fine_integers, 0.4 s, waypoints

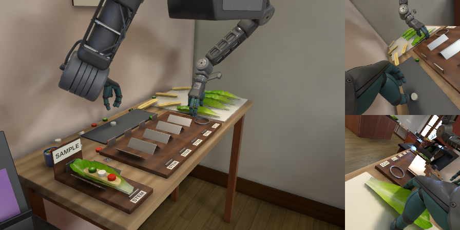R 225 -282 22, 1 0 -100, -23 97 -1, 84, tips 16 -3 124, 24 97 126, 7 95 125, -10 40 66. L 426 62 95, -1 0 -100, -15 99 0, 30, tips 15 -24 124, 24 -69 125, 7 -69 125, -10 -41 66. Base. Camera -430 745 479, 57 -73 -37, -78 -62 2
22506,-28194,2243,-3588,31128,-87,8418,1570,-311,12445,2377,9698,12554,684,9514,12514,-997,4001,6640,42604,6229,9525,2323,-31277,-2,2993,1490,-2421,12438,2381,-6920,12523,675,-6909,12518,-991,-4052,6646,0,0,0

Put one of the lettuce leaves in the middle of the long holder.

22379,-28175,2328,-3628,31147,78,5932,1526,1109,12455,2373,8309,12559,630,8141,12524,-999,4001,6649,42554,6264,9521,2323,-31275,-12,3017,1503,-2416,12442,2378,-6897,12526,679,-6928,12524,-990,-4005,6628,5,6,0
